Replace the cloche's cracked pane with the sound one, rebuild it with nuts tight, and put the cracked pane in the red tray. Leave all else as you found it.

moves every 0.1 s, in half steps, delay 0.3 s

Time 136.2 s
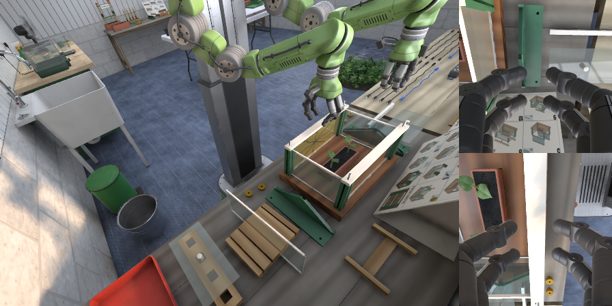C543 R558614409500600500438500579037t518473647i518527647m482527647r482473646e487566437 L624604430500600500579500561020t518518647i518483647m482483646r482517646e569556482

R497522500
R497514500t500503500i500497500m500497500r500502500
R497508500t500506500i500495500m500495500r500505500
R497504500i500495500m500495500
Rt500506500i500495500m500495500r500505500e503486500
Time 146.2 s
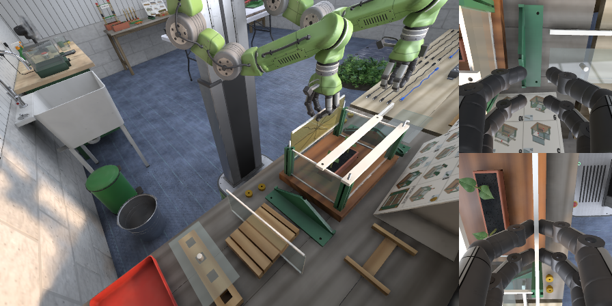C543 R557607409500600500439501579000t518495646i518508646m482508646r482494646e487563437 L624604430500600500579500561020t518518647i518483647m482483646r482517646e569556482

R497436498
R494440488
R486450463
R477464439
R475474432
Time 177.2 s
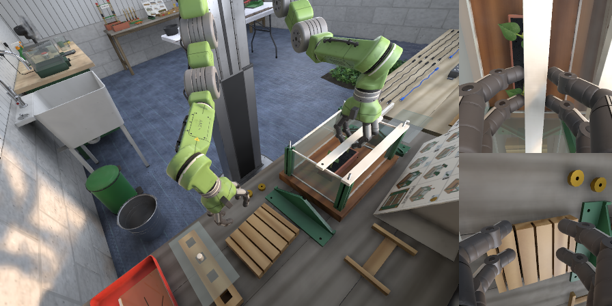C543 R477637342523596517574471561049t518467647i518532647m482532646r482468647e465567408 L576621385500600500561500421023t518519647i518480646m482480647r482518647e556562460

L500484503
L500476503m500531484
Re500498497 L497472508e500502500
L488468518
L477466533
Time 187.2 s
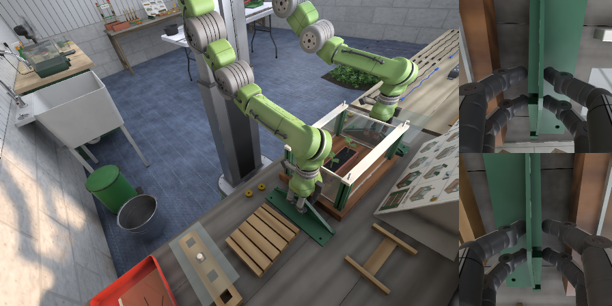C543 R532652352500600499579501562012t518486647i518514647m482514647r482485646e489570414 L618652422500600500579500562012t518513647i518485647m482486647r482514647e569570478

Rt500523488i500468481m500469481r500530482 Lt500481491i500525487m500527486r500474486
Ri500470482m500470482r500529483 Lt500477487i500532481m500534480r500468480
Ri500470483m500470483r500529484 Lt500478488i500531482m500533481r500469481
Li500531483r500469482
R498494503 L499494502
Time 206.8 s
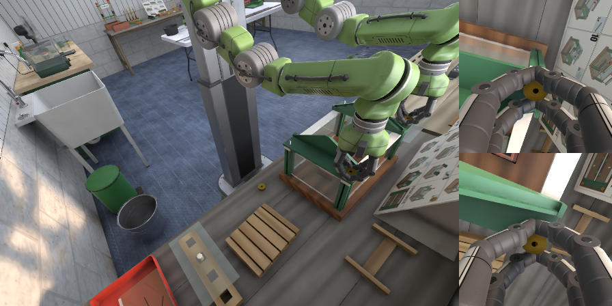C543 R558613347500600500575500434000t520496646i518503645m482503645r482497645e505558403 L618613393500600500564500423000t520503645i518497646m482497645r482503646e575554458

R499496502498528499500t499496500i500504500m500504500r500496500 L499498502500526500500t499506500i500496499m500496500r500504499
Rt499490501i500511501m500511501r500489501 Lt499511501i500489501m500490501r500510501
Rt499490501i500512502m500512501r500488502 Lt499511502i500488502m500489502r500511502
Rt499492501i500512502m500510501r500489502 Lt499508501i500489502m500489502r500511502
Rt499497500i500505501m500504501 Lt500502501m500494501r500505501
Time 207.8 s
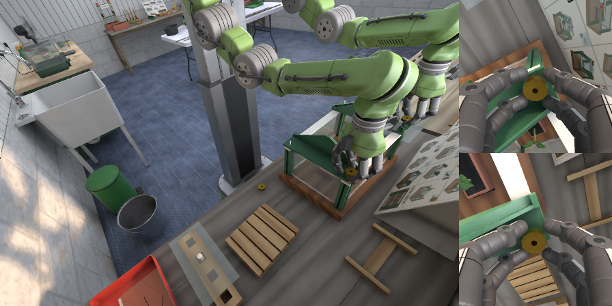C543 R558613347501600500535500406014t518485647i518515647m482515647r482484647e505558403 L617613393500600500520500402014t518515647i518484647m482484647r482515647e575556458

R499498502500386500500 L499498502500386500500
R498498503500384500500 L498498503500386500500
R499498502500386500500 L499498504500386500500
R499498502500386500500 L499498502500386500500e501494498
R498500503500386500500 L499500502500386500500
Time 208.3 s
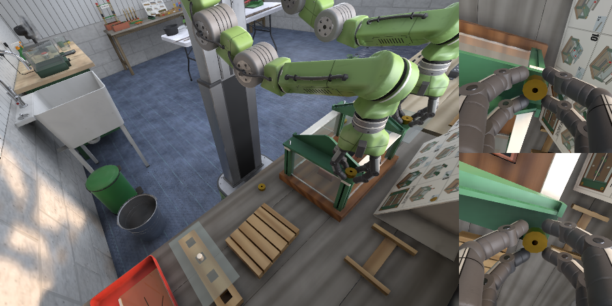C543 R558613347500600500595500470013t518485647i518515647m482515647r482486647e505557403 L617613393500600500589500455013t518514647i518485647m482485647r482515647e575554458

R499498502498384499500 L499498502500384500500
R498498503500386500500 L498498503500384500500
R498496503500386500500 L499498502500386500500
R498498503500386500500 L499498502500386500500
R499500502498384499500 L498498503500386500500e504490495
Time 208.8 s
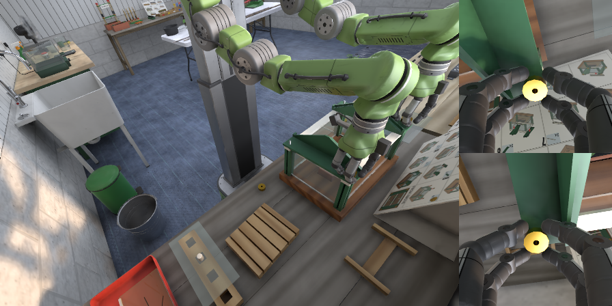C543 R558613346500600500575500566013t518485647i518514647m482515647r482486647e505555403 L618613393500600500584500554013t518514647i518485647m482485647r482515647e575553458

R499498502498386499500 L498498503500386500500
R499498502500386500500 L499498502500386500500
R498498503500386500500 L499498502500384500500
R499498502500384500500 L499498502500384500500
R498498503498384499500 L498498503500386500500e502494497
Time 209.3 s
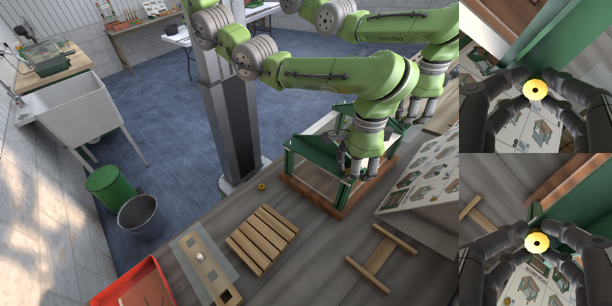C543 R558613347500600500483500599013t518485647i518514647m482514647r482486647e505552403 L618613393500600500498500600013t518514647i518485647m482485647r482515647e575550458

R499498502498386499500 L498498503500386500500
R498498503500386500500 L499498502498386499500
R499498502500386500500 L499498502500386500500
R498498503500386500500 L499498502500386500500
R499498502498386499500 L499498502500384500500
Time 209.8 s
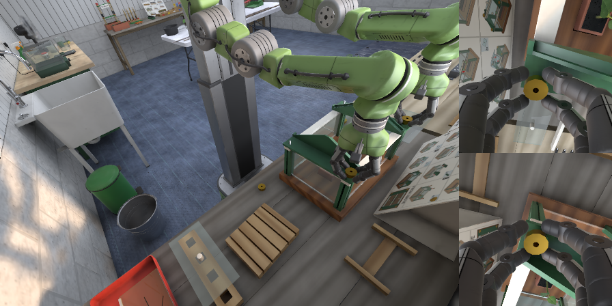C543 R558613346500600500407500536013t518485647i518514647m482515647r482486647e505549403 L617613393500600500413500550013t518514647i518485647m482485647r482515647e575547458

R499498502500386500500 L498498503500386500500
R498498503500386500500 L498498503498386499500
R499496502500384500500t500503500i500497500m500496500r500503500 L498498503500386500500t500497500i500503500m500503500r500496500e501492498
R498500503500384500500t500505500i500495500m500494500r500505500 L498498503500386500500t500495500i500505500m500505500r500494500
R499498502500394500500t500505500i500495500r500505500 L499498502500392500500t500495500i500505500m500505500r500495500
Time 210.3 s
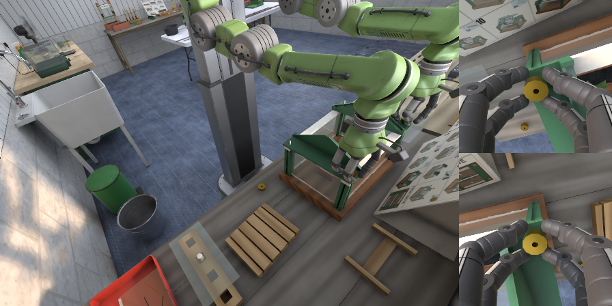C543 R558613346500600500421500439013t518485647i518514647m482515647r482486647e505546403 L618613393500600500413500451013t518514647i518485647m482485647r482515647e575543458

R498498503500432500500t500505500i500495500m500494500r500506500 L498500503500430500500t500495500i500505500m500505500r500494500
Rt500505500i500495500m500494500r500506500 Lt500495500i500505500m500505500r500494500
R497498500500496500500t500505500i500495500r500501500 L499498502501496498500t500500499i500505500m500505500
Rt500503498i500496498m500495497r500505497 Lt500497498i500504498m500503498r500497498
Rt500505497i500491496m500491495r500510495 Lt500494497i500508496m500507496r500492496
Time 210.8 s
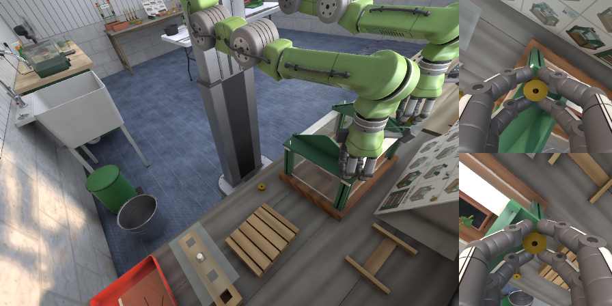C543 R558613347500600500481500402000t518492647i518508647m482508647r482491647e505543403 L617613393499600500466499406002t518508647i518490647m482491647r482508647e576541458

Rt500508495i500488493m500487493r500514493 Lt500490496i500512494m500511494r500488493
Lt500490496i500512494m500513494r500487493
R499498502498506499500t500508496i500488494m500488494r500514494 L499496504500508500500r500488494
R498496503498544499500 L499496504500546500500
R498496503500588500500 L498496503500586500500i500511495
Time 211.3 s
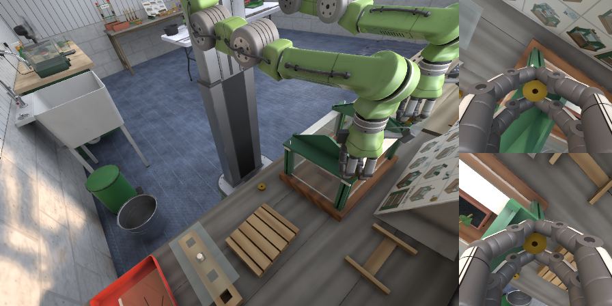C543 R558613346499600500481500402000t519494646i518506646m482505646r482493646e505543403 L617613393500600500466500406000t519506646i518494646m482493646r482505646e575541458

R498498503500610500500 L499496502499610502500
R499496502500614500500 L499496502499614502500
R499496502500614500500 L499496502498614499500r500490495
R499496502498616499500e502504497 L498496503498614499500e501518498
R498496503498616499500 L498496503500616500500
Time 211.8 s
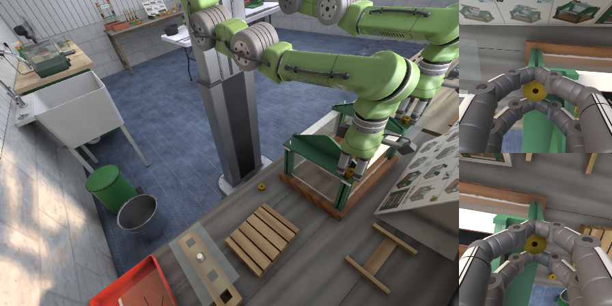C543 R558613346499600500421500439000t520496645i518503644m482503645r482496645e505546403 L618613393499600500413500451000t519504645i518495645m482497644r482503645e576543458

R498496503500614500500 L498496503500616500500
R499496502500614500500 L499496502500614500500
R499496502500614500500 L499496502500614500500
R498496503500614500500 L498496503500616500500
R498496503500616500500 L498496503500616500500
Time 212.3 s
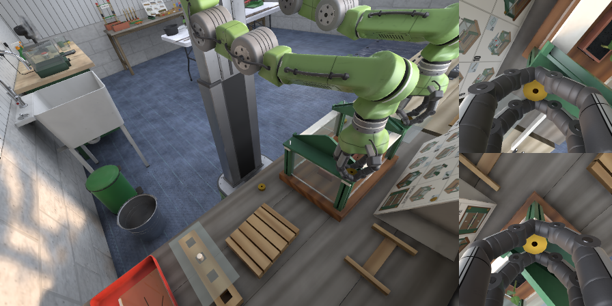C543 R558613346500600500407500536000t520496645i518503644m482503645r482496645e505549403 L618613393500600500413500550000t519504645i518495645m482497645r482503645e575547458

R498496503500616500500e504502495 L498496503500614500500e504514495
R498496503500614500500 L498496503500614500500
R498496503500614500500 L499496502500614500500
R499496502500616500500 L499496502500616500500
R499496502500616500500 L498496503500616500500
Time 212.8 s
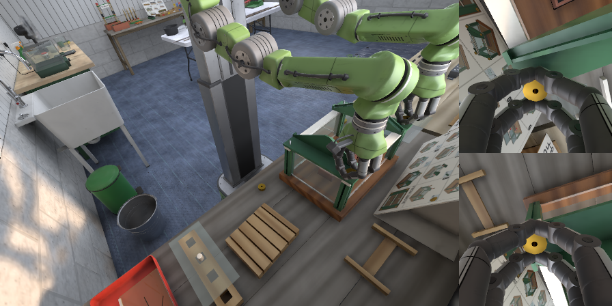C543 R558613347500600500482500598000t520496645i518503644m482503645r482496645e505551404 L617613393500600500498500600000t519504645i518495645m482497645r482503645e575551458

R499496502500614500500 L498496503500614500500
R498496503500614500500 L498496503500614500500
R498496503500616500500 L499496504500616500500
R498496503500616500500 L499496504500616500500
R499496502500614500500 L500496503500614500500
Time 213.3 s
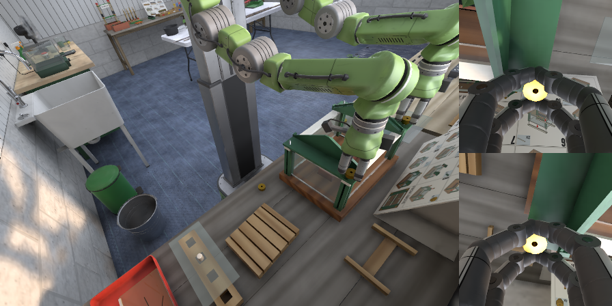C543 R558613346500600500575500566000t520496645i518503644m482503645r482496645e505554404 L617613393500600500584500554000t519504645i518495645m482497645r482503645e575553458

R496496502500614500500 L499496502498614499500
R496496502500614500500 L498496503498614499500
R498496503500614500500 L498496503500614500500
R499496502500616500500 L498496503500616500500
R499496502500616500500 L498496503500614500500
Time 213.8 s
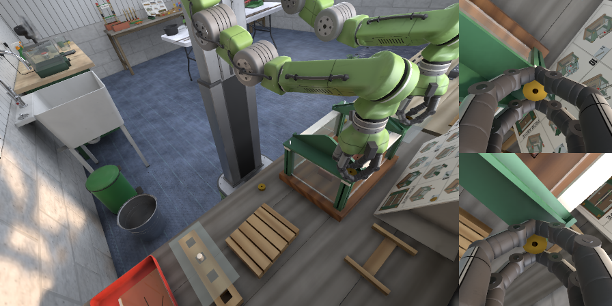C543 R558613347500600500595500469000t520496645i518503644m482503645r482497645e505556403 L618613393500600500589500455000t519503645i518495645m482497645r482503645e575555458

R498496503500606500500i500492496r500510495 L498496503500606500500
R498496503498568499500t499502499i500497498m500495497r500505497 L499496502500570500500t499498499i500506497m500504498r500495498
R498498503498528499500t499495501i500505501m500504500r500496500 Lt499505501i500497500m500495501r500504501
Rt499490502i500511502m500510501r500490501 L498498503498504499500t499510501i500491501m500489502r500511502
Rt499490502i500512503m500511502r500489502 Lt499511501i500491501m500489502r500512501
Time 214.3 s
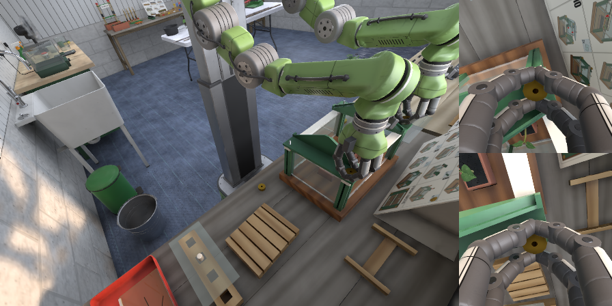C543 R558613346500600500535500406000t520496645i518502644m482503645r482496645e505558403 L618614393499600500520501402000t519504645i518495645m482497644r482503645e575556458

Rt499492501i500511502m500510502r500490502 L498498503t500509501i500491501m500490502r500511501
Rt500497500i500505501m500504501 Lt500503501i500496501m500495501r500504501
Rt500500499i500501500m500501500r500499500 Li500499500m500499500
R499498502500492500500t500501500 L499500502500492500500t500498500i500501500r500499500
R498498503500454500500 L499498502500454500500
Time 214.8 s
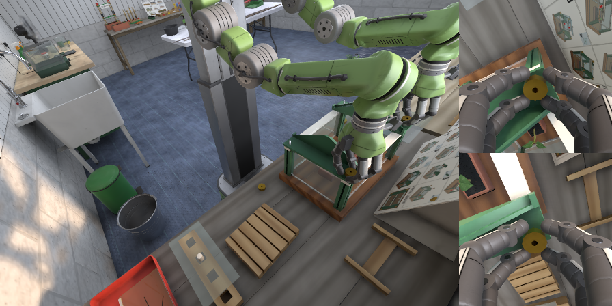C543 R558613347501600500532500405015t518484647i518515647m482515647r482484647e505558403 L617613393500600500518500402015t518516647i518485646m482484647r482516647e575556458

R498498503500412500500 L498498503500414500500m500501500
R498498503500390500500 L498498503500392500500
R499496502500386500500 L498500503500386500500e501496498
R499498502500386500500 L499498502500384500500
R499498502500386500500 L499498502500386500500
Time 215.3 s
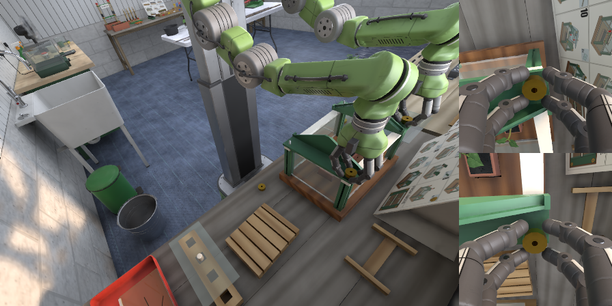C543 R558613347500600500575500434014t518485647i518515647m482515647r482485647e505557403 L617613393500600500564500423013t518514647i518485646m482485647r482515647e575555458

R498500503500386500500 L499498502500386500500
R498498503500386500500 L498498503500386500500
R497498500500384500500 L498498503500386500500
R499498502500384500500 L498498503500384500500e501492498
R499498502498386499500 L499496502500384500500
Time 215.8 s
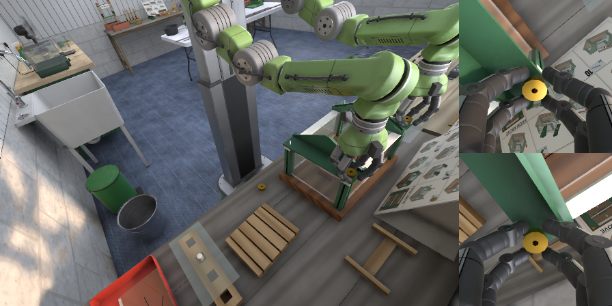C543 R558613347500600500595500530014t518485647i518515647m482515647r482485647e505555403 L618613393500600500599500515013t518514647i518485646m482486647r482515647e575553458

R498498503498386499500 L499498502500386500500
R498498503500386500500 L499500502500386500500
R499496502500386500500 L499498502500386500500
R499498502500386500500 L499496502500386500500
R499498502500384500500 L498498503500386500500e501494498
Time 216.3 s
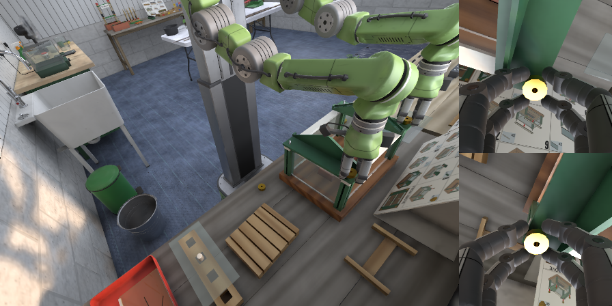C543 R558613347500600500523500597013t518485647i518515647m482515647r482485647e505553403 L617614393500600500538500593012t518514647i518486646m482486647r482515647e575551458

R499498502498386499500 L498498503498386499500
R498498503498386499500 L498498503498386499500
R496500505500386500500 L499498502500384500500
R499496502500386500500 L499498502500384500500
R499498502500384500500 L500498503500386500500
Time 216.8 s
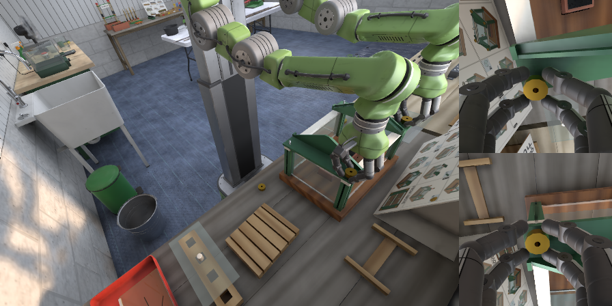C543 R558613347500600500429500570013t518485647i518515647m482515647r482485647e505550403 L617613393500600500441500580012t518514647i518486646m482486647r482515647e575549458

R499498502500384500500 L498498503500386500500
R498498503500386500500 L499498502500386500500
R498498503498386499500 L498498503500386500500e502494497
R498498503500386497500 L498498503498386499500
R499498502500386500500t500503500i500497500m500497500r500504500 L498498503498386499500t500496500i500502500m500503500r500497500
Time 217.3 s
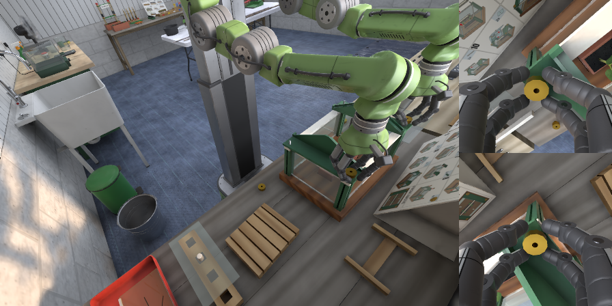C543 R558613346499600500403499475013t518485647i518515647m482515647r482485647e505547403 L617613393499600501400500490012t518514647i518486646m482486647r482515647e575544458

R499498502500386500500t500505500i500495500m500495500r500506500 L499498502500386500500t500494500i500504500m500505500r500495500
R499498502500392500500t500505500i500495500m500495500r500506500 L499498502500392500500t500494500i500505500m500505500r500495500
R499498502500432500500t500505500i500494500m500495500r500506500 L499498502500430500500t500494500i500505500m500506500r500495500
R499498502500472500500t500505500i500494500m500495500r500506500 L498498503500472500500t500495500i500505500m500506500r500495500
Rt500505500i500495500m500495500r500501499 Lt500500499i500505500m500505500r500495500
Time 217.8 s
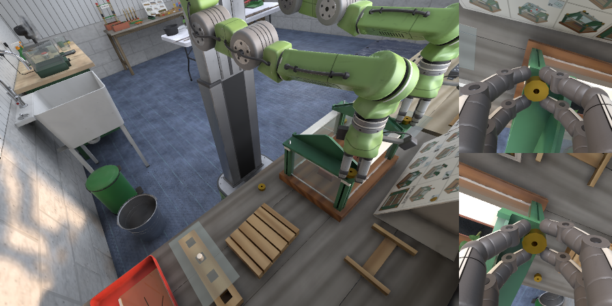C543 R558613347500600500470500405005t518490647i518511647m482511647r482489647e505544403 L618613393500600500455500411004t518509647i518489646m482489647r482511647e576541458

Rt500502498i500497498m500496498r500505497 Lt500497499i500501499m500503499r500498499
Rt500505497i500492496m500492496r500510495 Lt500493497i500505497m500507496r500494497
Rt500508495i500487493m500488493r500515493 Lt500489495i500509495m500511494r500489494
L499498502t500489495i500513494m500514493r500487493
Rm500489495r500514494
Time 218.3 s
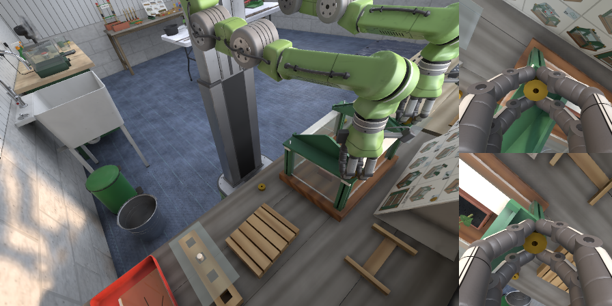C543 R558613347500600500482500402000t519493646i518507647m482506646r482492646e505544403 L617613393500600500467500406000t519507647i518492646m482493647r482507647e575541458

R496498502500526500500 L499496502500524500500
R498498503500568500500 L499496502500568500500
R499496502500602500500i500488494 L499496502500602500500r500491496
R499496502500612500500 L499498502498614499500
R499496502498614499500t499506498 L498496503498614499500r500490496
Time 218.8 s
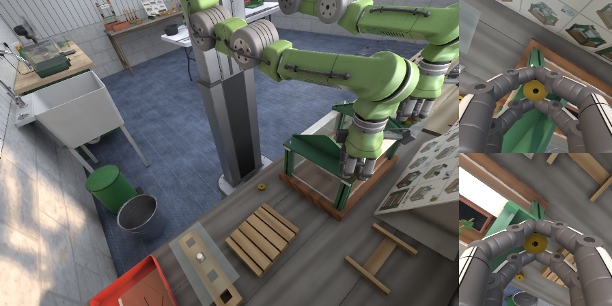C543 R558613347500600500461500408000t519496645i518503645m482504645r482496645e505544403 L618614393499600500447500415000t519503646i518494645m482498645r482504644e576541458

R498496503498616499500e501506498 L498496503500614500500e501518498
R498496503500616500500 L498496503500614500500
R498496503500614500500 L499496502500614500500
R499496502500614500500 L499496502500614500500
R499496502500614500500 L499498502500616500500
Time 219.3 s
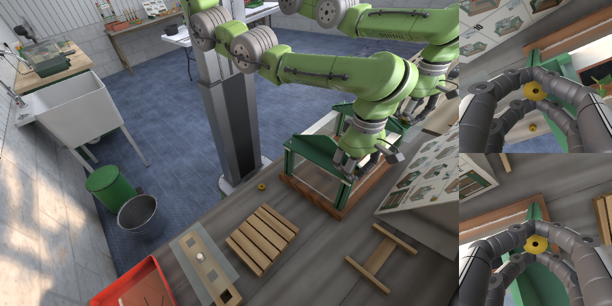C543 R558613347500600500401500486000t519497645i518503645m482504645r482497645e505547404 L618614393500600500400500501000t520501645i518495645m482498645r482504645e575546458

R499496502500614500500 L498498503500616500500
R498496503500614500500 L498496503500614500500
R498496503500616500500 L498496503500614500500
R499496502500616500500 L498496503500614500500
R499496502500614500500 L498496503500614500500
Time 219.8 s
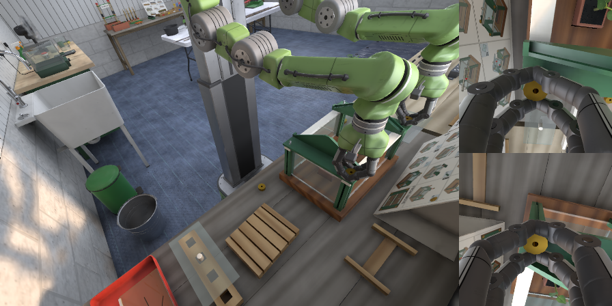C543 R558613347500600500436500577000t519497645i518503645m482504645r482497645e505551404 L618614393500600500449500586000t520501645i518495645m482498645r482504645e575549458

R498496503500614500500 L499496502500614500500
R498496503500614500500 L499496502500616500500
R498496503500614500500 L498496503500616500500
R499496502500616500500 L498496503500614500500
R499496502500616500500 L498496503500614500500
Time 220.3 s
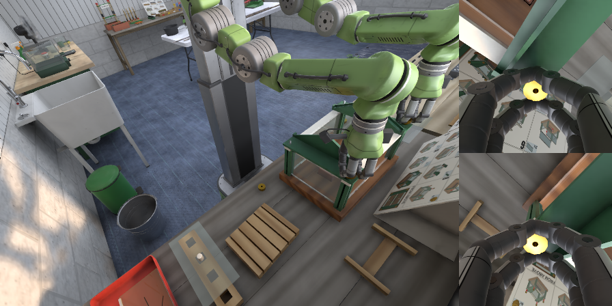C543 R558614347500600500533500594000t519497645i518503645m482504645r482497645e505554404 L618614393500600500547500588000t520501645i518495645m482498645r482505645e575551458

R498496503500614500500e505498494 L498496503500616500500e504512495
R498496503500614500500 L500496503500616500500
R498496503500614500500 L500496503500614500500
R499496502500616500500 L498496503500614500500
R499496502498616499500 L498496503500614500500
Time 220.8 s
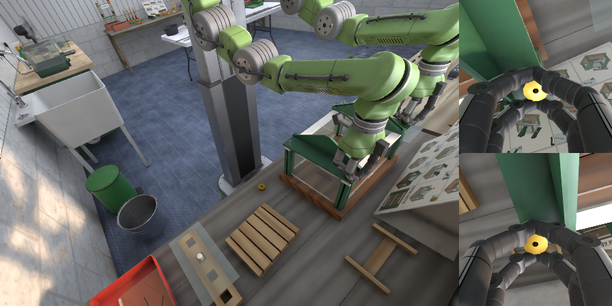C543 R558614347500600500598500520000t519497645i518503645m482504645r482497645e505555404 L618614393500600500600500505000t520501645i518495645m482498645r482504645e575554458

R496496502498614499500 L498496503500614500500
R498496503500614500500 L498496503500616500500
R498496503500614500500 L498496503500616500500
R498496503500590500500t499505498i500492497m500491496r500509496 L499496502498590499500t499496498i500509496m500507496r500491496
R498496503498546499500t499498499i500500499m500499498r500501498 L499498502498546499500t499503499i500502498m500499499r500498498
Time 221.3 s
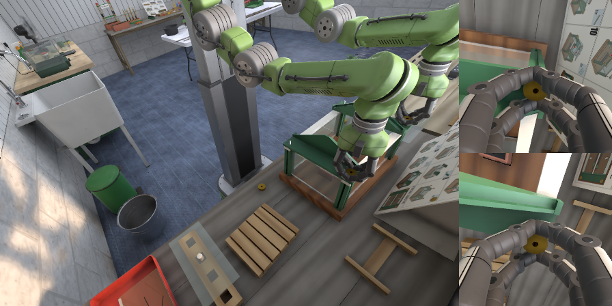C543 R558614347500600500568500427000t519497645i518503645m482504645r482497645e505557403 L617614393500600500556500417000t520501645i518495645m482498645r482505645e575556458

R498496503498514499500t499492501i500508501m500507501r500492501 Lt499511501i500494500m500491501r500507500
Rt499490501i500511501m500510501r500489501 Lt499513501i500491501m500488502r500510501
Rt499490502i500512502m500510502r500489502 Lt499512502i500491502m500487502r500511502
Rt500494501i500509502r500491501 Lt499506501i500493502m500490502
Rt500499500i500503500m500502500r500497500 Lt500501501i500498501m500497501r500502501
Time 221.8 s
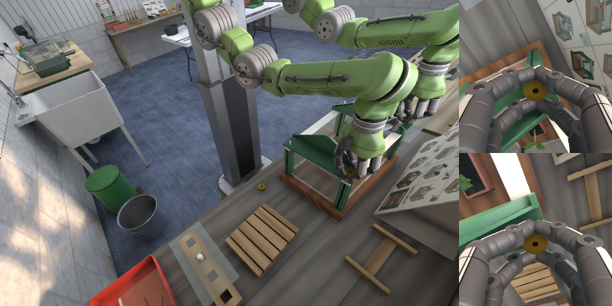C543 R558613347500600500532499405003t518490646i518509645m482509646r482491646e505558404 L618614393500600500518500402004t519510646i518490645m482492645r482509645e575556458

Lt500499500m500501500
R499500502500476500500i500499500r500502500 L498498503500476500500
R499500502500432500500i500499500 L498498503500432500500
R496498502500398500500r500501500 L498498503500398500500
R498496503500386500500 L499498502500388500500
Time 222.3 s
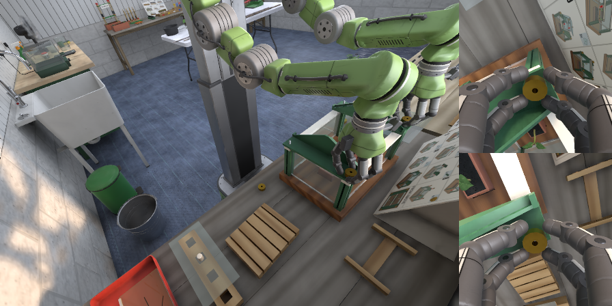C543 R558613347500600500538500408014t518485646i518515646m482515646r482484647e505558403 L618614393500600500524500403014t518515647i518485647m482485647r482515647e575556458

R499498502500386500500 L498498503500386500500
R499498502500386500500 L499498502500384500500
R499498502500386500500 L499498502500386500500
R499498502500386500500 L498500503500386500500
R499498502500386500500 L498498503500386500500
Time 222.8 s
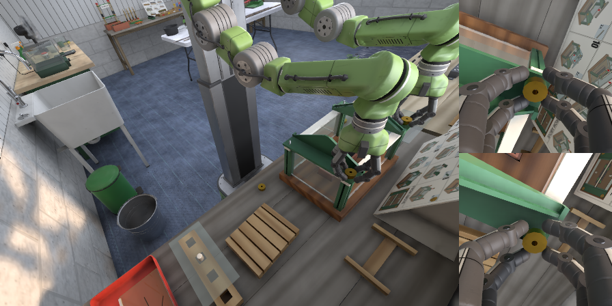C543 R558613347500600500598500479013t518485646i518515646m482515646r482486647e505557403 L618613393500600500594500465014t518515647i518485647m482486647r482515647e575554458

R498498503500384500500 L499498502500386500500
R498498503500384500500 L499498502500386500500
R498500503500386500500 L498498503500386500500
R498500503500386500500 L498498503500384500500
R499496502498386499500 L499498502500384500500i500499500
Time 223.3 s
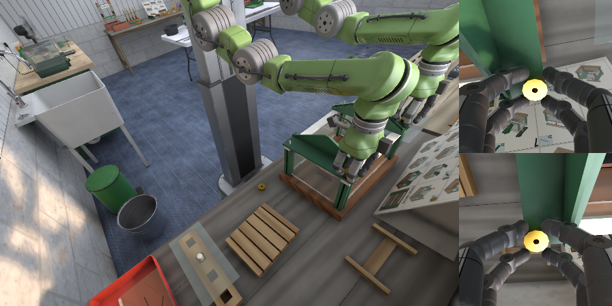C543 R558613346500600500568500573013t518485646i518514646m482515646r482486647e505554403 L618614393500600500579500562013t518515647i518486647m482486647r482515647e575551458

R499498502498386499500 L499498502500386500500
R499498502500386500500 L499498502500386500500
R498498503500386500500 L499498502500386500500
R498498503500384500500 L499498502498386499500
R499498502498384499500 L498498503498386499500
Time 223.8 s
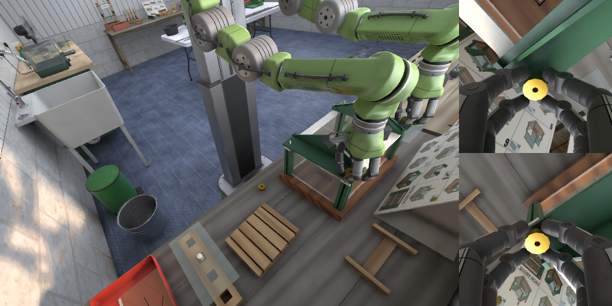C543 R558613347500600500473500596013t518485646i518514646m482514646r482486647e505552403 L617614393500600501488499599013t518515647i518485647m482486647r482515647e575547458

R499496502498386499500 L498498503500386500500
R498498503500386500500 L499496502500384500500
R499498502500386500500 L499498502500386500500
R499498502500386500500 L498498503500386500500
R499498502500386500500 L499498504500386500500
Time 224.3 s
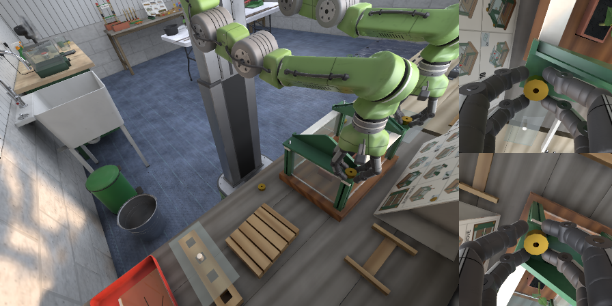C543 R558613347500600500403500526013t518485646i518514646m482515646r482486647e505549403 L618614393500600500409500540013t518515647i518485647m482486647r482515647e575543458

R498498503500386500500 L498498503500386500500
R498498503498386499500 L499498502500386500500
R498500503500386500500t500505500i500496500m500496500r500505500 L499498502500386500500t500495500i500505500m500505500r500495500
R499500502500386500500 L498498503500384500500r500495500
R500496500501410498500t500505500i500496500r500505500 L499498502501410498500t500495500i500505500m500505500r500495500
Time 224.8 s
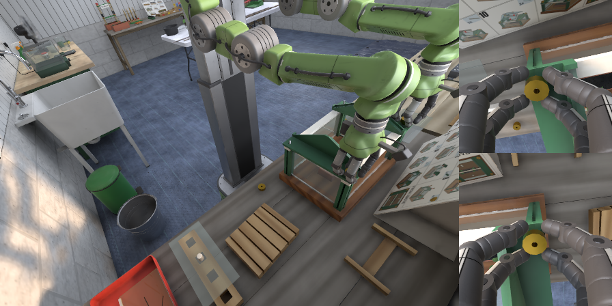C543 R558613347500600500428500431013t518485646i518514646m482515646r482486647e505546404 L618614393499600500418500443013t518515647i518485647m482486647r482514647e576538457

R496498502501454498500t500505500i500496500m500496500r500506500 L499498502501454498500t500495500i500506500m500505500r500495500
R497498500500486500500t500505500i500496500m500496500 Lt500497500i500506500m500505500r500495500
Rt500505500i500496500m500496500r500500499 Lt500499500i500503500m500503500r500498500
Ri500495500m500495500r500499499 Lt500497498i500505497m500505497r500495497
Rt500501500i500499500m500497500r500502500 Lt500493497i500509495m500510495r500490495
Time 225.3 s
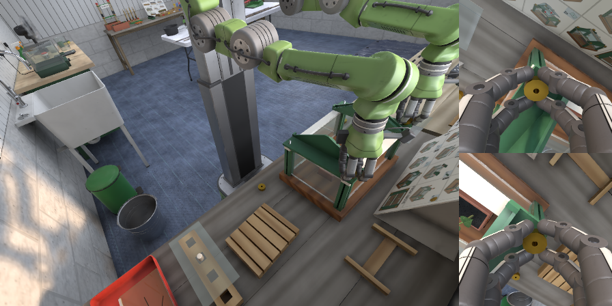C543 R558613346500600500481500402000t518493647i518509646m482510646r482492647e505544403 L618614393500600500467500406000t519508647i518492647m482492647r482508647e576534456

Rt500504498i500495498m500495498r500508498 Lt500491495i500512493m500512493r500487493
Rt500508496i500490495m500491495r500513495 Li500510495
R498498503500508500500t500510495i500487493m500488493r500515493 L499496502498508499500t500491496i500512494m500512494r500488494
R498498503500546500500 L499496502498546499500i500511495
R498498503500588500500i500487494m500489495r500514494 L498496503500586500500
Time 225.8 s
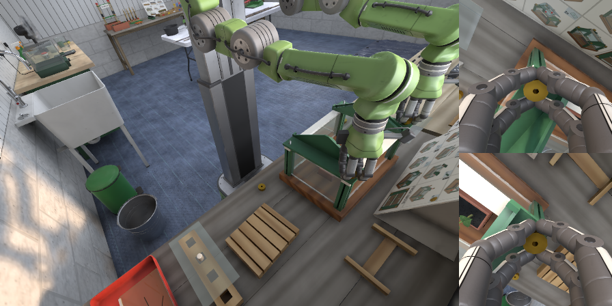C543 R558614346500600500481500402000t519495647i518507647m482506646r482493647e505544403 L618614393500600501466500406000t519507646i518495645m482494646r482506646e576535457

R499496502498610499500 L498496503500608500500
R499496502498614499500t499507497 L498496503500614500500m500509496
R498496503500614500500 L498496503500616500500
R498496503500614500500 L498496503500616500500
R499496502500614500500i500490495 L499496502500614500500
